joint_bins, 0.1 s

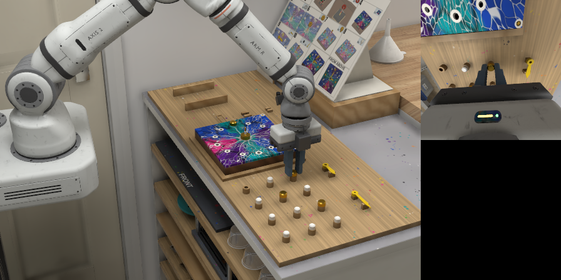R joints 17 46 92 0 43 63, 623 -177 45, -1 0 -100, 99 16 0, 16. Torso joints 555. Base. Camera 115 -1494 952, 20 84 -51, 97 -24 -2

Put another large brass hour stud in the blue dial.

126 124 129 128 131 130 1 128 128 128 128
